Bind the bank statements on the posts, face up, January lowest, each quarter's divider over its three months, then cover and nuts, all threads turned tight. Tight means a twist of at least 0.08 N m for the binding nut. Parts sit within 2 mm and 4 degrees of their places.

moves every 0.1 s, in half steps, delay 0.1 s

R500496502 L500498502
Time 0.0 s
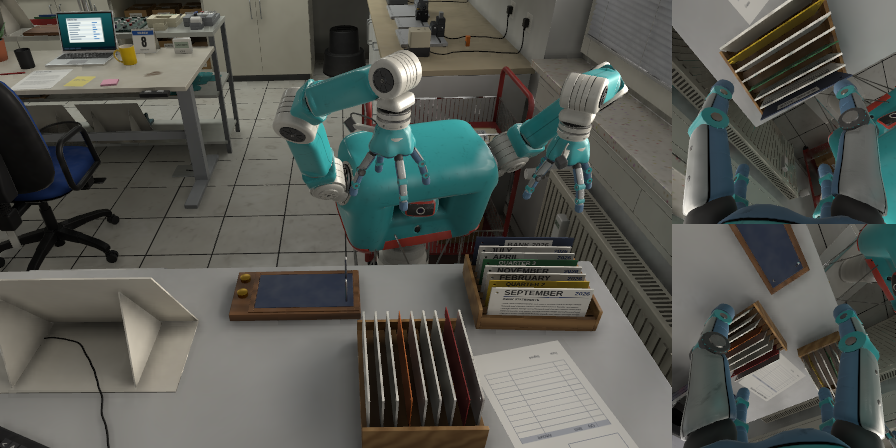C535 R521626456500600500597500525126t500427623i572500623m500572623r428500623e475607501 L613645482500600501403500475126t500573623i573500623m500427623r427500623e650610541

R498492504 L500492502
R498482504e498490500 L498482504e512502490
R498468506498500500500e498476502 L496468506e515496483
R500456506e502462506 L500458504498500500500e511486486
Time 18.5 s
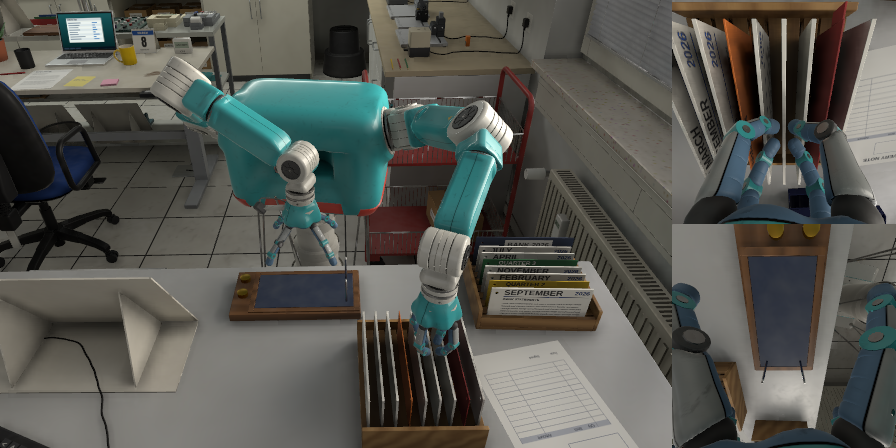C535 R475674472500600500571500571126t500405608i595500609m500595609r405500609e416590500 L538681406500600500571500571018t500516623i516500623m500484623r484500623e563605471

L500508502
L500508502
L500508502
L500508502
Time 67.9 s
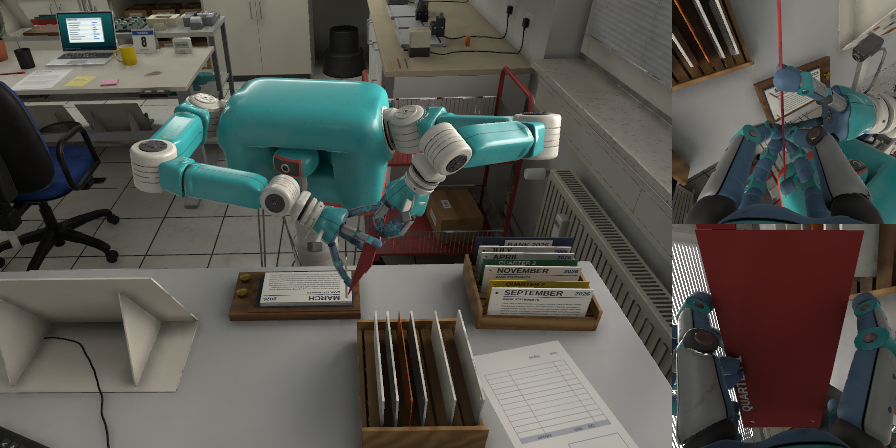C535 R513660454587544479486563577126t500414615i585500616m500586615r412500614e397628487 L517648453452587513422465448001t500507622i509500622m500492622r493500623e598616490

Rt500500499i499500501m500486507r495500496 Lt499489493m497514491
R502498504500498500500t500504502i493500503m500496502r507500504 Lt499489493m497514491
Rt500509504i487500505m500492503r515500508 Lt499489493m497514491
Rt500514507i482500507m500489504r523500511 Lt499489493m497514491
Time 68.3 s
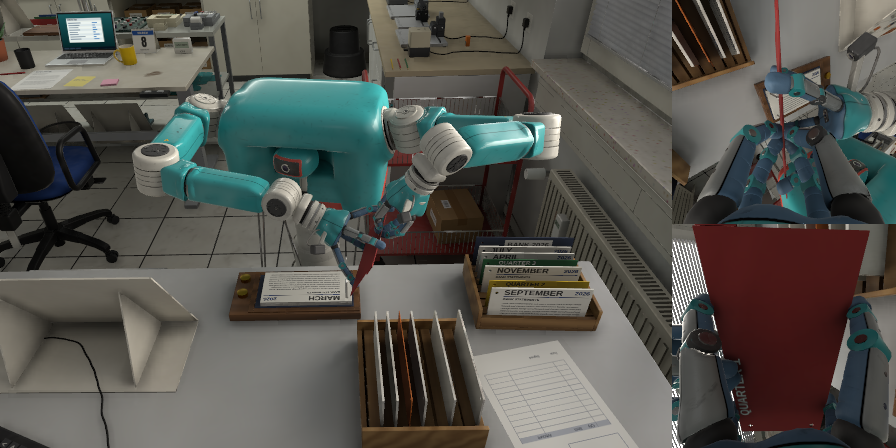C535 R513661454588544480486563576126t500415616i582500618m500580619r411500613e398630487 L517648453452587513422465447001t500507622i509500622m500492622r493500623e598616490

Rm500487505r520500509 Lt499489493m497514491
Ri484499506r518499508 L498496502498502502500t499489493m497514491
Ri484499506 L498496502t499489493m497514491
R502500502i484499506r517499507 Lt499489493m497514491
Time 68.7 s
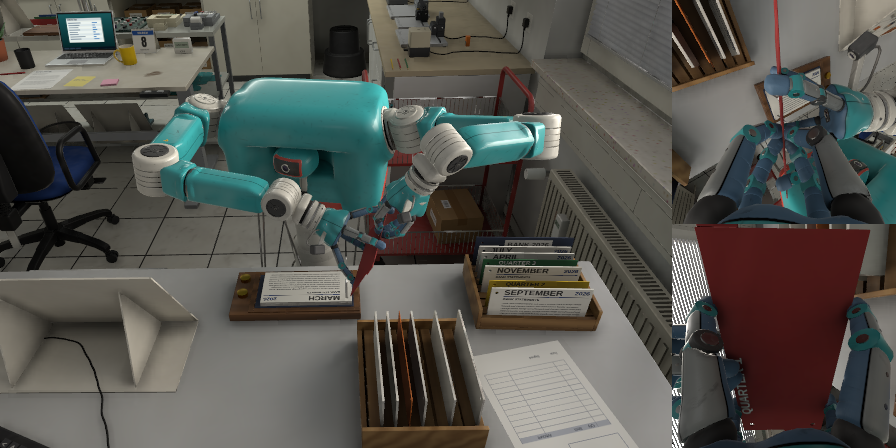C535 R513660454588543480486563576126t500418617i581500618m500580619r416500616e398630487 L517648453452587513422465448001t500507622i509500622m500492622r493500623e598616490

L498496502500500500500t499490494i491500495m498513492r510500494
L500494502t500495498i496500498m499506497r505500498
Ri484499506r516499507 L500490502t500501500i501500500m500499500r499500500
Ri484499506r516499508 L502488502t500502500i502500500m500498500r498500500
Ri484499506m500488505r517499508 L502488502t500503500i503500500m500498500r497500500
Ri484498506r517499508 L506484500t500504499i503500499m500497499r496500499
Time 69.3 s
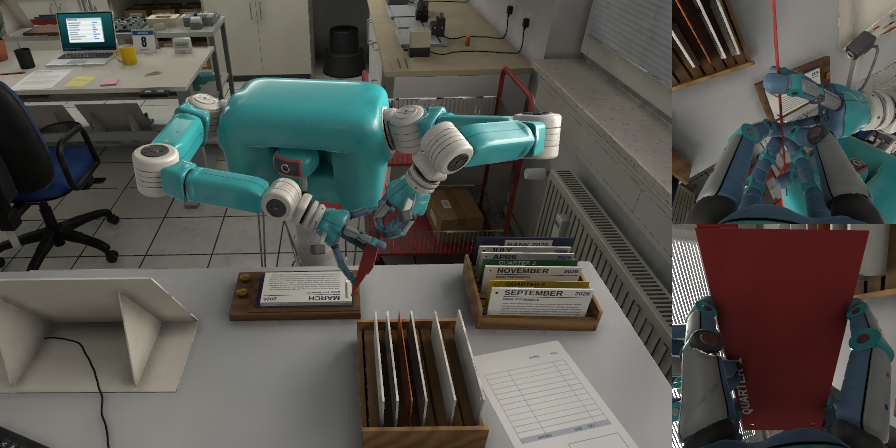C535 R513660454588543480486563576126t500418617i580500618m500580619r416500616e398630487 L517647453452587513422465448006t500509623i512500623m500489623r491500623e598616490

Ri484498506m500489505r517498508 L512478500500498500500t500505500i504500499m500495499r494500500
R496498504502504504500i484498506r517498507 L526476505502490500500t500505500i504500499m500495499
R490496506506510506500i484498506r516498507e498464502 L543482512506482500500i503500501m500497501
R482494513512518512500i484498506m500488505r516498507e498448504 L561490522510468500500i500500501m500499501
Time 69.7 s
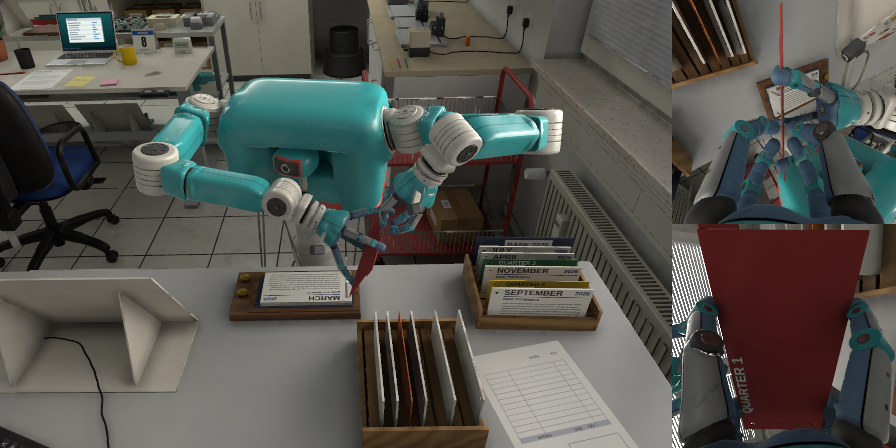C535 R513661454587545480486562577126t500418618i580500618m500580618r416500616e398629487 L520644452452587512424465445015t500513623i515500622m500485622r486500623e599615492

R471494517521528517500i483498507r515498507e492440508 L579494527514452497500
R461492522527536523500i483498507r515498507 L591496532516444495500
R455492524533542527500i483498507r515498507 L598498536518440493500
R453494524535546529500i483498507r516498507 L600498536520438489500
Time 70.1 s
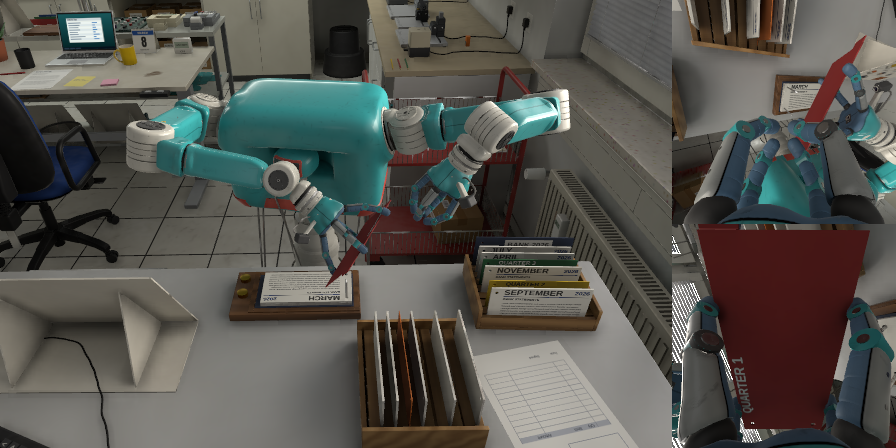C535 R506661457573561470498546589126t500418618i580500618m500580618r416500616e397617488 L539642458451587503450474417018t500515623i516500623m500484623r485500623e608611509

R453494526535546531500i483498507r516498507 L602498536520438487500
R453496526535544531500i483498507r516498507 L602508536517438485500
R453500526535544529500i483498507r516498507 L600520536517438483500
R453512526535544529500i483498507r516498507 L599542534517440481500e499486572
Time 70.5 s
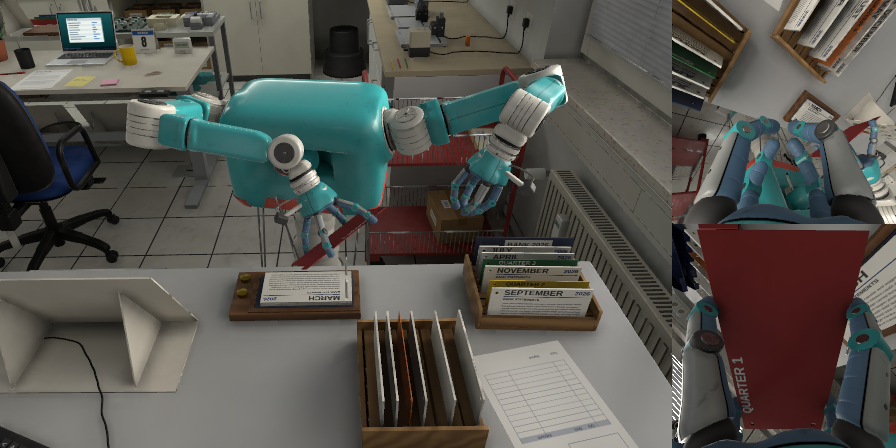C535 R494661463547583469523522595126t500418618i581500618m500580618r416500616e399606491 L562644465461592493493490401018t500515623i516500623m500484623r485500623e613607531

R453528524535544531500i483498507r515498507 L599564532519440479500
R455546522533544531500t500512505i483498507r515498507 L599582532517440477500
R453562522533544529500i483498507r515498507 L599594532517442475500
R457570520531540525500i483498507r515498507 L591590530517448475500
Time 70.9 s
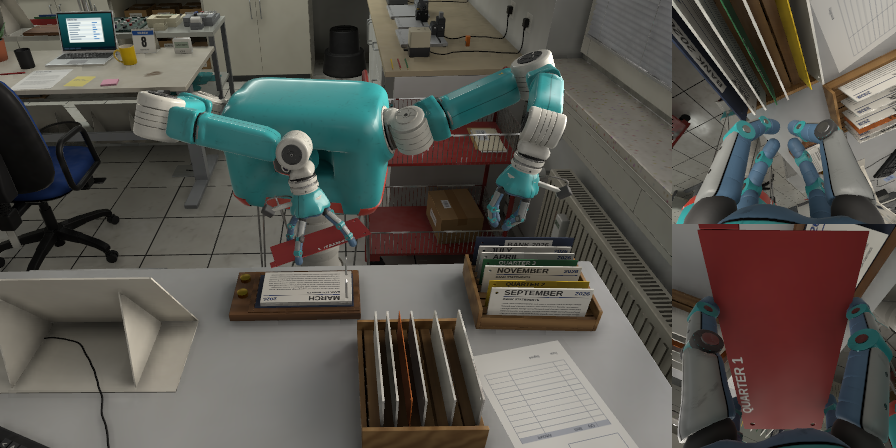C535 R483670468518597483551506586126t500418618i581500618m500580618r416500616e404603492 L585660472480598492538501408018t500515623i516500623m500484623r485500623e612603546

R465574515527534523500i482498507m501488505r516498507 L581580527515454475500
R474564511519524517500i482498507m501488505r515498507 L561560520511464480500
R484550509512514510500i482498507m501488505r515498507 L541538514507476486500
R492530504506506504500i482498507m501488505r515498507 L520518507504488492500
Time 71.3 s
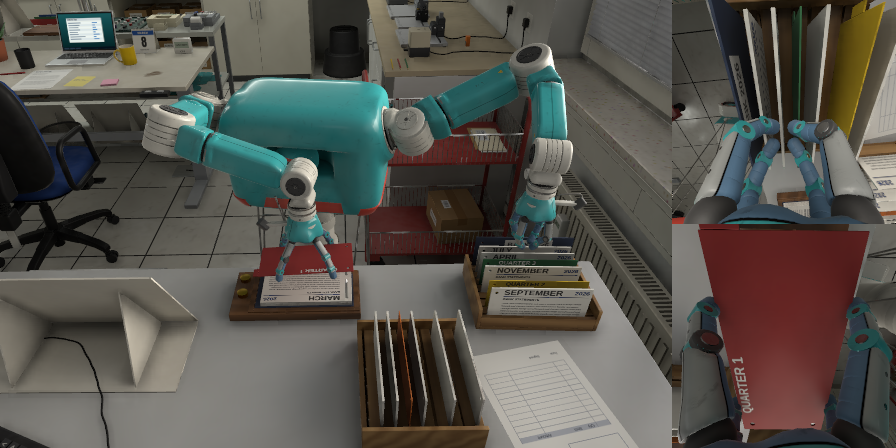C535 R476685472501600499569500572126t500419618i581500618m500580618r416500616e408610490 L601676477498600499565501424018t500515623i516500623m500484623r485500623e611600546

R498514502i482498507m501489505r515498507
R500504500i482498507m501489505r515498507 L500498502
R500500500498500500500i482498507m501489505r515498507
Ri482498507m501488505r515498507
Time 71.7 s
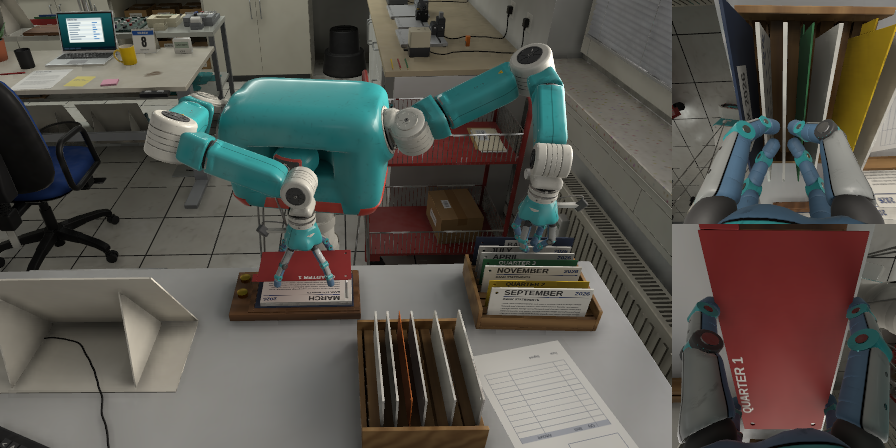C535 R475689472500600500570499571126t500419618i581500618m500580618r416500616e408612489 L603678478500600500568500426018t500515623i516500623m500484623r485500623e611600546

Ri482498507m501488505r515498507
Ri482498507m501488505r515498507
Ri482498507m501488505r515498507
R502498500500498502500i482498507m501489505r515498507
R502498500500498504500i481498507m501489505r515498507
Rt501511505i481498507m501489505r515498507
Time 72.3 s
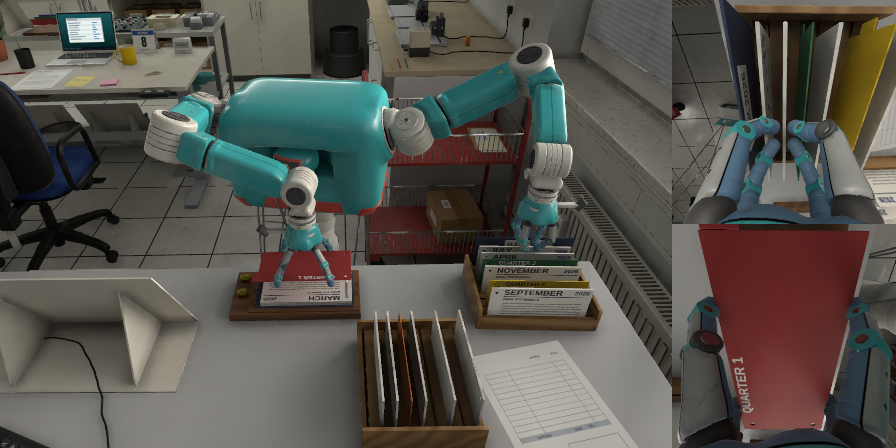C535 R475689472500600500570500572126t500419618i581500618m500580618r416500616e409612489 L603678477500600500568500426018t500515623i516500623m500484623r485500623e611600546

R500502500t501511505i481498507m501488505r514498507
R498506500t501511505i482498507m501488505r514498507
R500508502t501512505i482498507m502489505r515498507
R500508502t501512505i482498507m502489505r515498507
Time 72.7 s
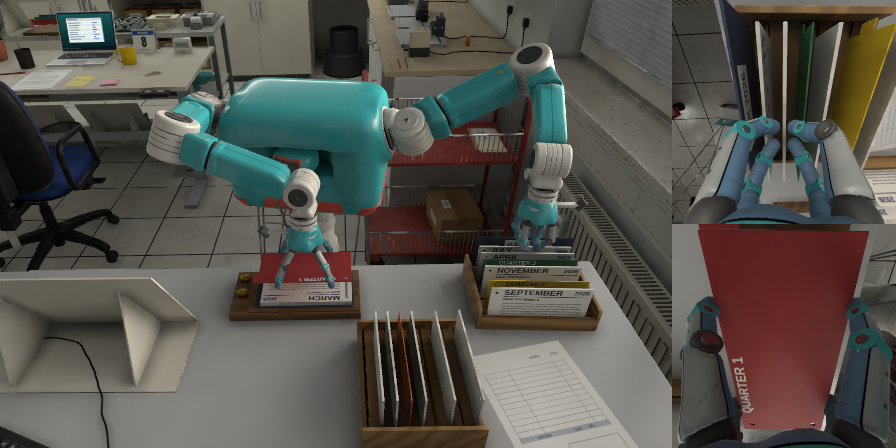C535 R475690472499600500570501572126t500418618i580500619m500580619r416500616e410613489 L603678477500600500568500426018t500515623i516500623m500484623r485500623e611600546

R500508502t501512505i482498507m502489505r515498507
R500508502t501512505i482498507m502489504r515498506
R502508502t501512505i481497507m502489504r515498506
R502508502t501512505i481497507m502489504r514498506
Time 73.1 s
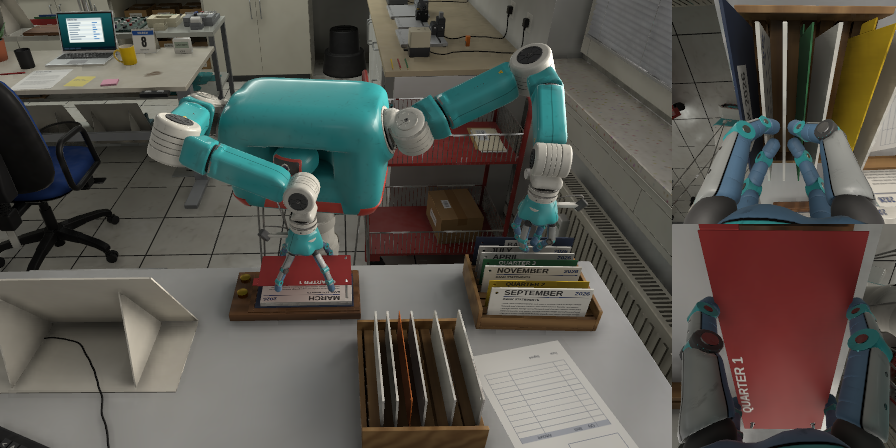C535 R475692472499600500570501572126t500419618i580500619m500580619r416500616e410614489 L603678477500600500568500426018t500515623i516500623m500484623r485500623e611600546

R500508500t501512505i481497507m502489505r514498507
R500508500t501512505i481497507m502489505r514498507
R500508500t501512505i481497507m502489505r514498507
R500508502t501512505i481497507m502489505r514498507
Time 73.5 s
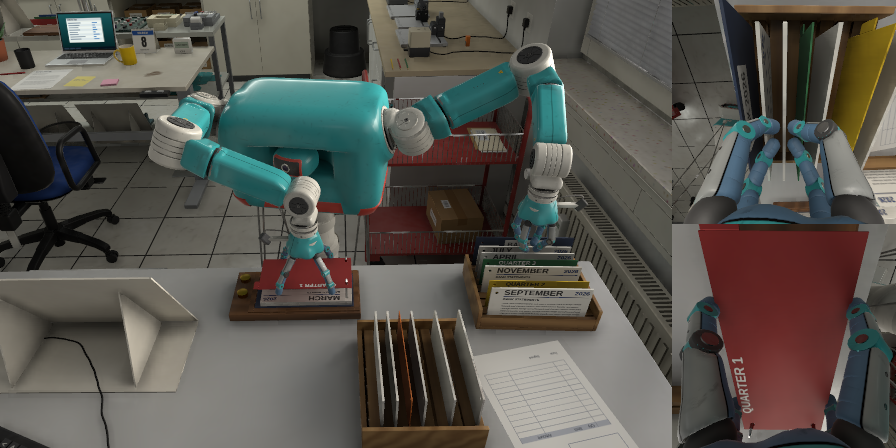C535 R476694472499600500570501572126t500419618i580500619m500580618r416500616e411616489 L603678477500600500568500426018t500515623i516500623m500484623r485500623e611600546

R500508502t501512505i481497507m502489505r514498507 L500502500
R500508500t501512505i481497507m502489504r514498506 L500506500
R500508500t501512505i481497507m502490504r514497506 L500508500
R500506502t501512505i481497507m502490504r514497506 L500508500
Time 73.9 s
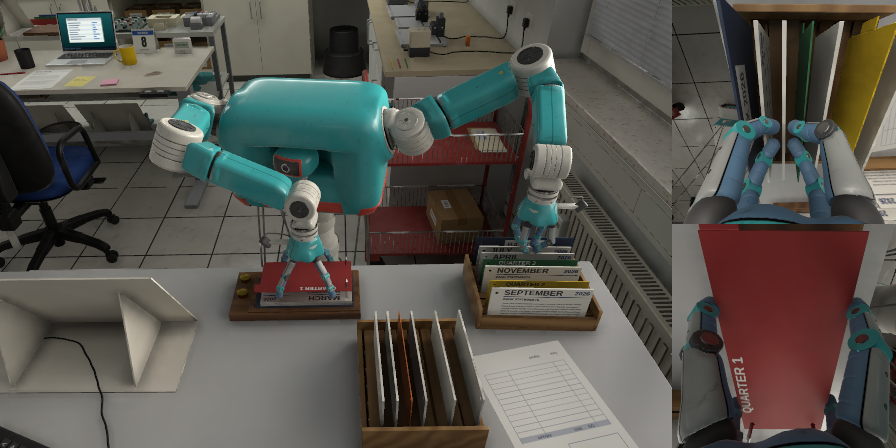C535 R475697472499600500570501572126t500419618i580500619m500580618r416500616e411617488 L603679477500600500568500426018t500515623i516500623m500484623r485500623e611600545

R500506502t501512505i481497507m502490505r514497506 L500508502500502500500
R500506502t501512505i481497507m502490505r514497506 L500510502
R500506500t501512505i481497507m502489505r514497506 L500510500
R500506500t501512505i481497507m502489505r513497506 L500508500
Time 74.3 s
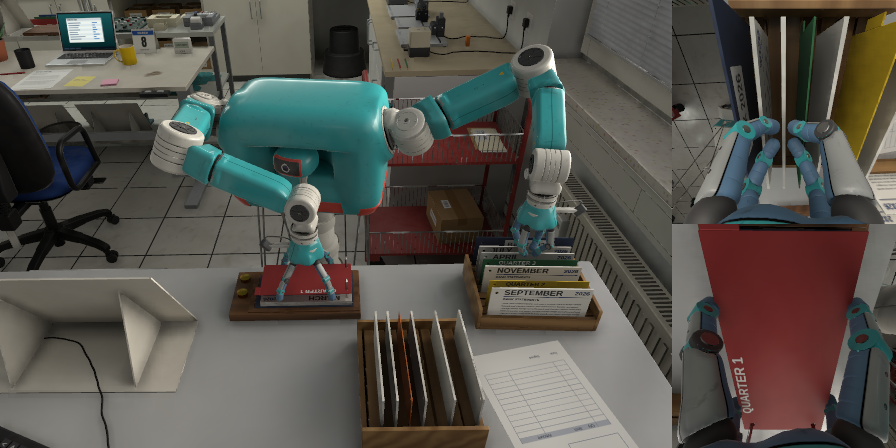C535 R475699472499600500570501572126t500419618i580500619m500580618r416500616e411618488 L603681477500600500567500426018t500515623i516500623m500484623r485500623e611601544

R500506502t501512505i481497507m502489505r513497506 L500508502
R500506502t501512505i481497507m502489505r513497506 L500508502
R500508500t501512505i481497507m502489505r513497506 L500506502
R500510500t501512505i481497507m502489504r513497506 L500502500e504508504
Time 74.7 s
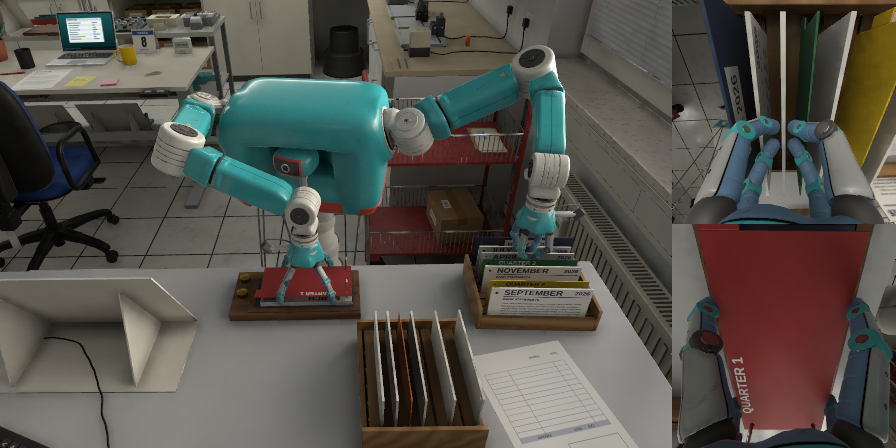C535 R476701472499600500570501572126t500419618i580500619m500580618r416500616e411619488 L603684477500600500567500426018t500515623i516500623m500484623r485500623e611601543

R500508502t501512505i481497507m502489504r513497506 Le504510502
R502506502t501512505i481497507m502489504r513497506
Rt501512505i481497507m502490505r513497506 L500498502
Rt501512505i481497507m502490505r513497506
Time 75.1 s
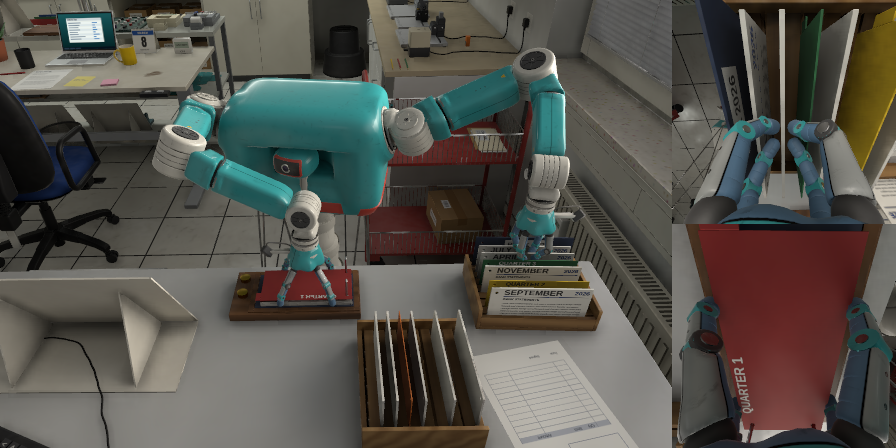C535 R476703472499600500570501572126t500419618i580500619m500580618r416500616e412621488 L603684477500600500567500426018t500515623i516500623m500484623r485500623e612602543

Rt501512505i481497507m502490505r513497506
Rt501512505i481497507m502489504r513497506
Rt501507503i489498505m501494503r508498504 Lt500496500i495500500m500504500r505500500
R500494502t500501501i498500501m500499501r501500501
R500492502t500499499i501500499m500502499r499500499 Lt500496500i495500500m500505500r506500500
R500492500t500498498i502500498m500502498r498500498 Lt500496500i494500499m500505500r506500499
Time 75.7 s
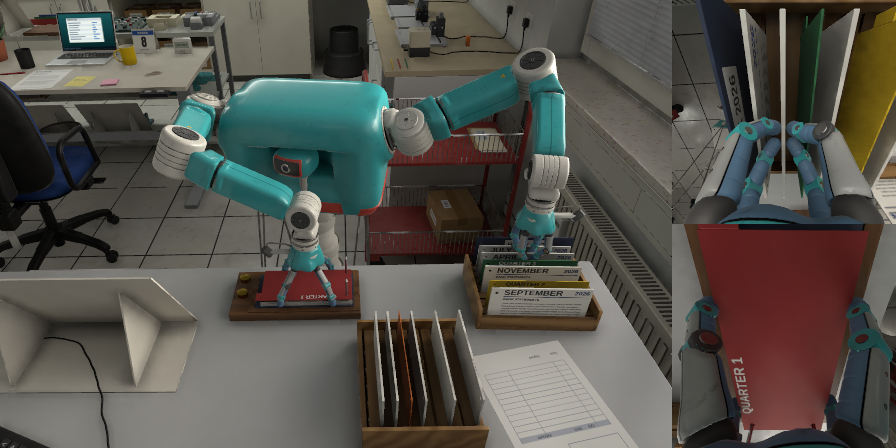C535 R476703472499600500570501572126t500418617i581500618m500581618r415500615e412621488 L603684477500600500567500426013t500512623i513500623m500486623r487500624e612602543

R500488500t500497498i503500498m500503498r497500498 Lt500496500i498500499m500505500r506500499
R500480500t500494496i507500495m500507495r494500496 Lt500499500i497500499m500502499r503500499
R500466502t500489491i514500490m500514491r487500491 L500496500t500496497i491500495m500507495r508500495
R500444502498500500500i511500492m500511492r492500494 L500492502t500493495i486500492m500513492r514500492
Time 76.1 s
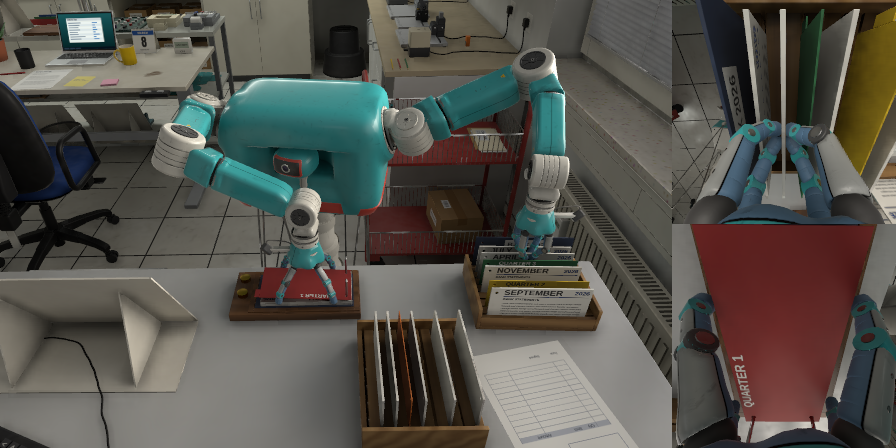C535 R476701472499600500570501572126t500413614i585500615m500585615r411500613e411619488 L603684477500600500567500426008t500510624i511500624m500489624r490500624e612602543

R504424500496496498500t500495496i506500496m500506496r497500498 L500478502t500491494i484500490m500514491r516500490
R508410498492490494500 L500454502i485500491r515500491
R514400495488482488500 L500430502i486500492m500513493
R518396493483474485500 L500406502t500493496
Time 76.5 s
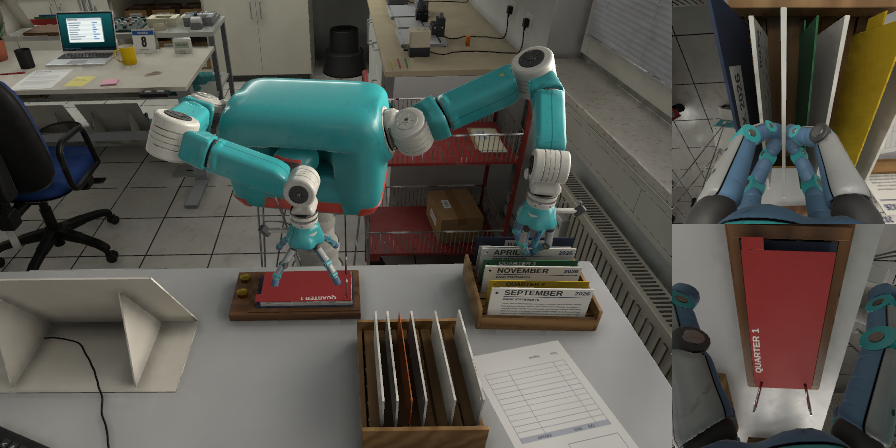C535 R477686471501600496567502574126t500405607i595500608m500595609r405500608e409610490 L603680477500600500567500426005t500509622i509500622m500491622r492500623e611601545

R522402491479470483500 L498394502
R526412489475468481500 L496394502500502502500
R525428487475468479500 L488408498500508502500
R525450487475466479500 L472432493500518504500
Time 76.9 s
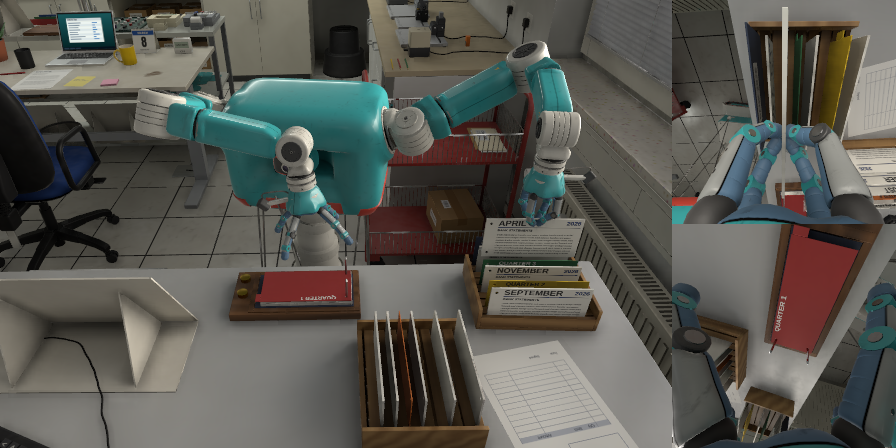C535 R482664468516597482550507586126t500405608i595500608m500595609r404500608e404600493 L602658477500600500566500425005t500509622i509500622m500491622r492500623e610599549

R525472487475466479500e474496503 L447456484502530510500
R525486487475466479500e474506499 L425478475503546514500
R524494487475468479500 L409492472499556516500
R523496485475468479500 L399496470497562518500
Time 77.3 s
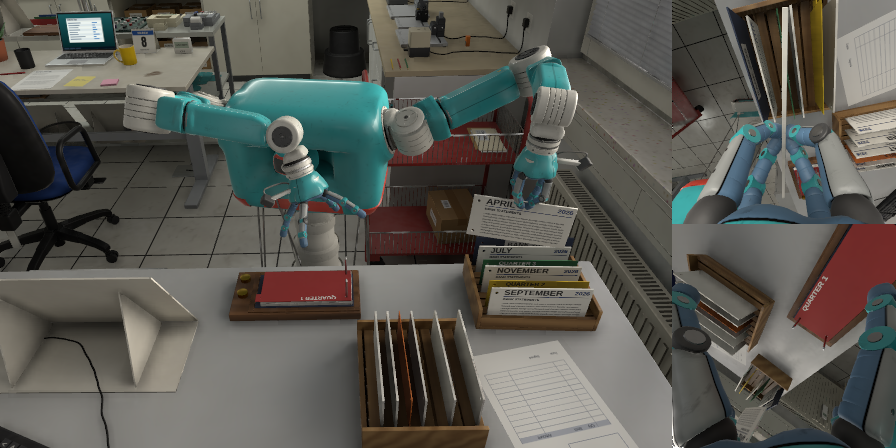C535 R487657465534590472531517593126t500405608i595500609m500595609r404500608e398600494 L594648475495600501552504415005t500509622i509500622m500491622r492500623e611601543

R524496487475466481500 L397498468497562520500
R525496487475466479500 L397498468495562522500
R525496485475468479500 L397498468491562522500
R525496485475466479500 L395498470489562522500
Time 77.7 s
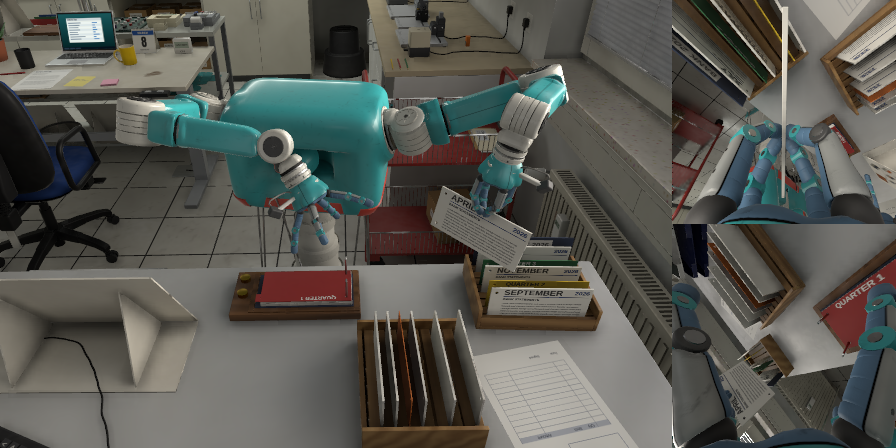C535 R494656462557575467508534594126t500405608i595500609m500595609r404500608e393606492 L568648467480598506501506400005t500509622i509500622m500491622r492500623e613607528

R525496487475466479500 L395498468487562523500
R523496485477468481500 L397498468485560523500e479524419
R524496487479470481500 L397496468481558523500
R522498491481476485500 L397496470479558525500
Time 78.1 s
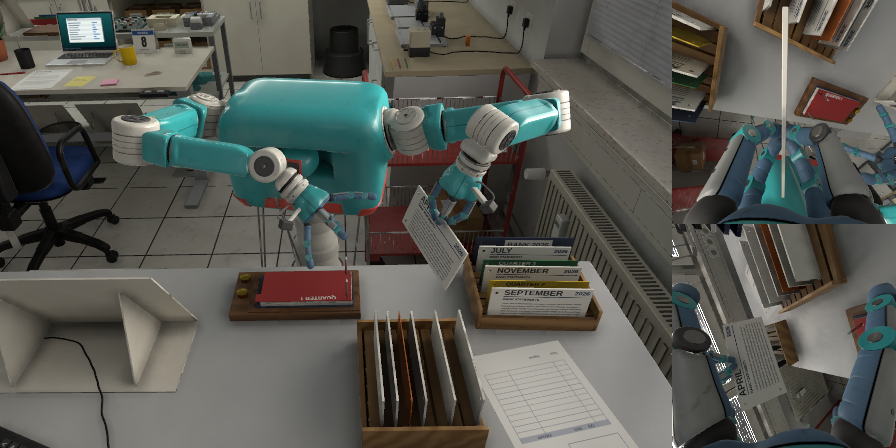C535 R499655458575559471492552585126t500405608i595500609m500595609r404500608e390615490 L545648461467594510455493411005t500509622i509500622m500491622r492500623e609613509

R520502491486482489500 L403498472481554525500
R528508491492490492500 L415498475481546521500
R532512493 L433496481485536517500
R528512495500498500500 L459496488490522512500
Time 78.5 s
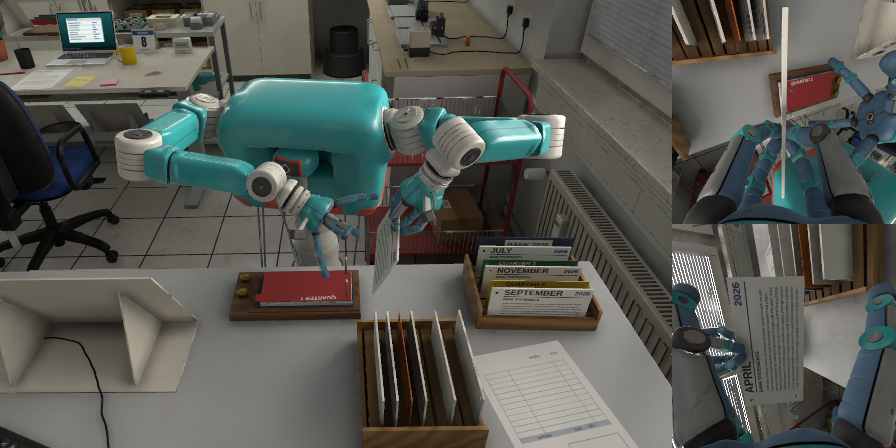C535 R505656456584549476486561578126t500405608i595500609m500595609r404500608e391622488 L523648454455589512427472438005t500509622i509500622m500491622r492500623e601619493

R520510497 L480496495494512506500
L492498500496504502500
R502498502
hold
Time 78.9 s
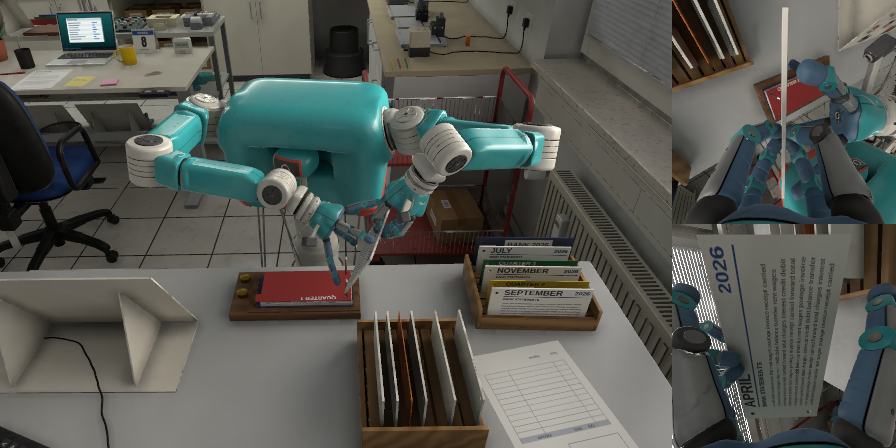C535 R509659454584549477485561577126t500405608i595500609m500595609r404500608e396625487 L517648453452587513422465449005t500509622i509500622m500491622r492500623e597621488

L502496502
hold
Rt500501500i498500501m500499500r503500501
R512502500496500496500t500509507i489500507m500490507r511500508e508500500
R528510495494500492500t500511509i488500508m500489508r513500509 Li487500493
